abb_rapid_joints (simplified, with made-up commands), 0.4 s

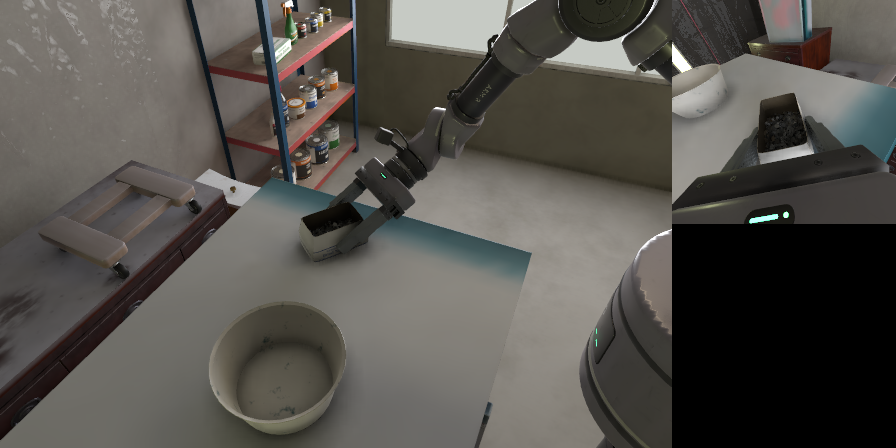R joints 6 50 100 77 62 19, 617 143 1321, 43 75 -50, 86 -50 0, 72. Torso joints 515. Camera 260 621 1874, 44 -60 -67, -83 -55 -5
MoveAbsJ [6.3,50.3,99.9,77.3,61.6,18.5], v10, fine, tool0;
g_MoveTo 71.7;
Set_torso [514.9];

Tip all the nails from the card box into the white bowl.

MoveAbsJ [6.1,46.3,101.3,75.7,61.2,21.8], v80, fine, tool0;
g_MoveTo 65.6;
